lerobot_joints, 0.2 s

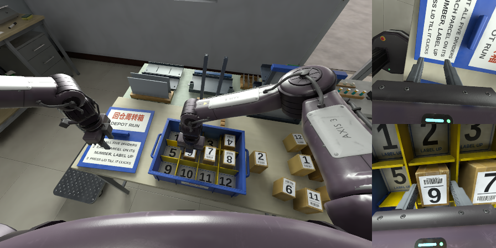R joints 88 10 -120 88 -59 -1 0, 437 -21 859, 0 0 -100, -21 -98 0, 65. L joints -53 128 27 111 -53 10 49, 432 325 962, 0 0 -100, 100 0 0, 40. Torso joints 811. Base. Head 0 54. Camera 129 2 1512, 58 0 -81, 0 -100 0
{"right_j1.pos": 87.9, "right_j2.pos": 9.7, "right_j3.pos": -120.3, "right_j4.pos": 87.8, "right_j5.pos": -59.2, "right_j6.pos": -1.1, "right_j7.pos": 0.4, "right_grip.pos": 59, "left_j1.pos": -52.6, "left_j2.pos": 128.1, "left_j3.pos": 26.6, "left_j4.pos": 110.8, "left_j5.pos": -52.5, "left_j6.pos": 9.9, "left_j7.pos": 49.5, "left_grip.pos": 36, "t1.pos": 810.8, "forward.pos": 0.0, "left.pos": 0.0, "turn_left.pos": 0.0, "pan.pos": -0.1, "tilt.pos": 54.0}

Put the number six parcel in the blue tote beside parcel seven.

{"right_j1.pos": 87.9, "right_j2.pos": 9.8, "right_j3.pos": -120.3, "right_j4.pos": 87.8, "right_j5.pos": -59.2, "right_j6.pos": -1.1, "right_j7.pos": 0.4, "right_grip.pos": 64, "left_j1.pos": -52.6, "left_j2.pos": 128.1, "left_j3.pos": 26.6, "left_j4.pos": 110.8, "left_j5.pos": -52.5, "left_j6.pos": 9.9, "left_j7.pos": 49.5, "left_grip.pos": 36, "t1.pos": 810.9, "forward.pos": 0.1, "left.pos": 0.0, "turn_left.pos": 0.0, "pan.pos": 0.0, "tilt.pos": 54.0}
